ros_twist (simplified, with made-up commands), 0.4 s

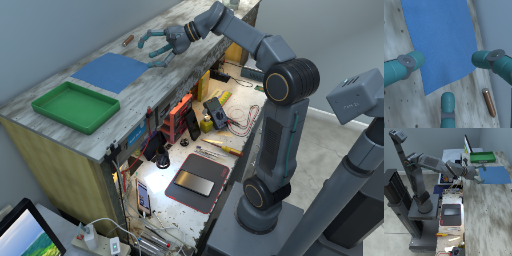R 560 -85 1273, 76 41 -50, 63 -64 44, 59, tips 0 -37 147, 33 19 147, -33 19 147. Camera 93 568 1689, 30 -67 -68, -89 -45 4

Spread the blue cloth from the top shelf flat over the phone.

twist: {linear: {x: 0.080, y: 0.021, z: -0.010}, angular: {x: 0.04, y: -0.06, z: 0.05}}
gripper: {position: 0.060}
thumb: {thumb_x: 0.000, thumb_y: 0.000, thumb_z: 0.000}
index: {index_x: 0.000, index_y: 0.000, index_z: 0.000}
middle: {middle_x: 0.000, middle_y: 0.000, middle_z: 0.000}
